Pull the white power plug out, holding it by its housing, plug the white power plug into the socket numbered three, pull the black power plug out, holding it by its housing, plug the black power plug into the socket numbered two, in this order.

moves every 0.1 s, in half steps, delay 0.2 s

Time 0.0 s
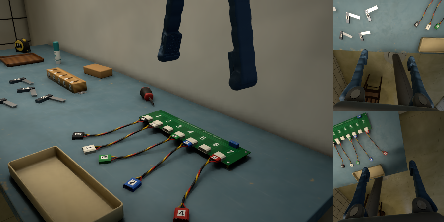C524 R511528342500600500556500417124e438481376 L400530427500600500556500417124e320479450

hold
Re503516499
Re509540496
Re516560493
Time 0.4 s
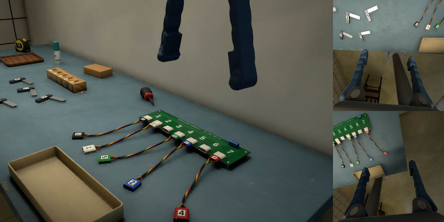C524 R511528342500600500556500417124e438481376 L400530427500600500556500417124e320479450

Re518566490
Re520564486
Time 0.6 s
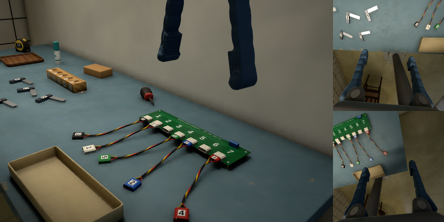C524 R511528342500600500555500417124e438484376 L400530427500600500556500417124e320479450

Re518558485
Re518550485
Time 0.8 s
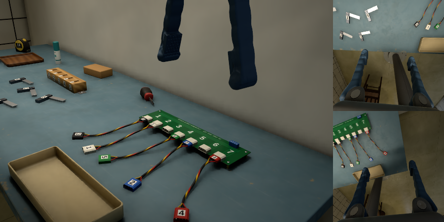C524 R511528342500600500555500417124e439489375 L400530427500600500556500417124e320479450

R500500500500500500460e516544484
R502504508500500500460
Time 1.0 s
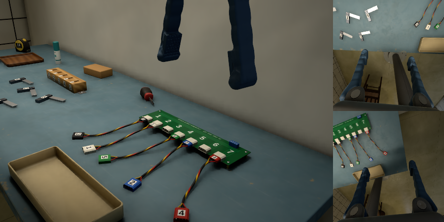C524 R511528342500600500556500417124e441495374 L400530427500600500556500417124e320479450

R504508521502500501460
R504516544503498499500
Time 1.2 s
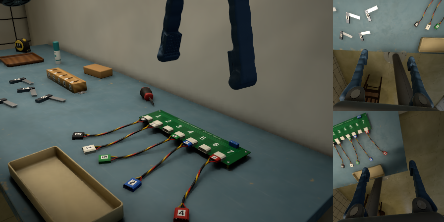C524 R511528342500600500556499417124e442499373 L400530427500600500556500417124e320479450

R504522565503496499460
R501530589502496497460
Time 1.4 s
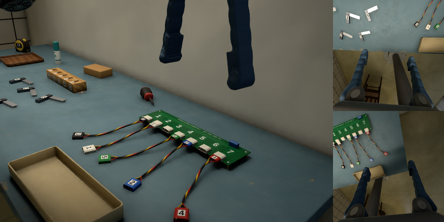C524 R512529344500600500555500417108e442500373 L400530427500600500556500417124e320479450

R497538607502496497460
R489544617502496497460
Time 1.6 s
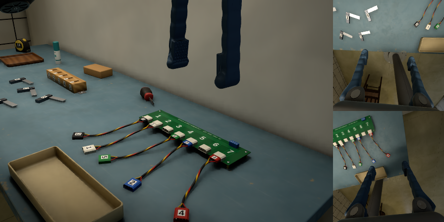C524 R512531349500600501556500417084e441501373 L400530427500600500556500417124e320479450

R483550620502496497460
R477552619505494496481
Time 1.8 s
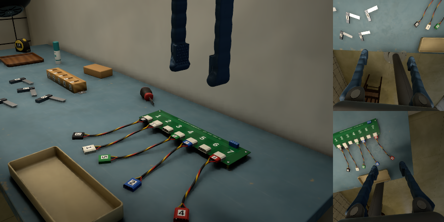C524 R512534359501600501557500418055e438503375 L400530427500600500556500417124e320479449

R471554617
R467554615505494496500e451538508
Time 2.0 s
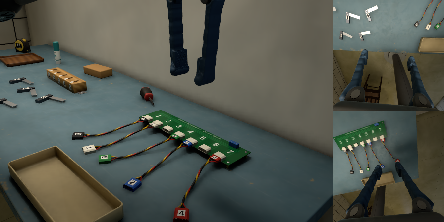C524 R510538368502600501558499419044e434505376 L400530427500600500556500417124e320479449

R465556611e453540505
R462560608504494498500
